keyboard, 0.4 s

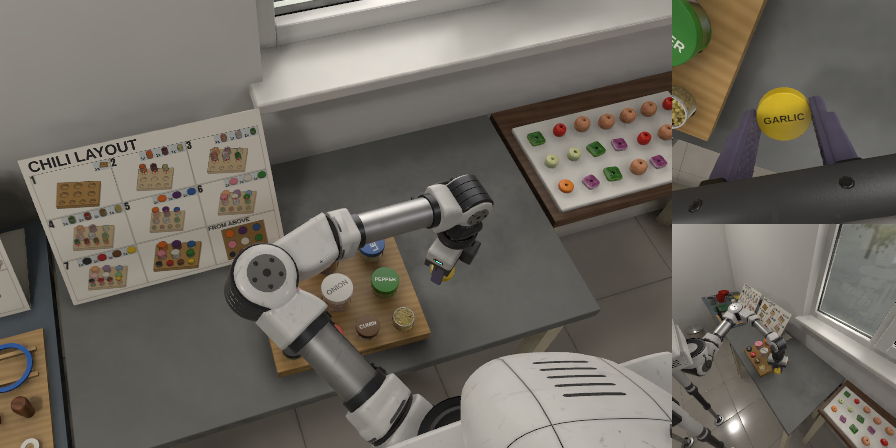R 229 1080 601, 0 100 1, 55 -1 84, 43. Base. Camera 1165, 2 84 54, 100 -3 0

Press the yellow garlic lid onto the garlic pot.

> a62 r9 s60 x10
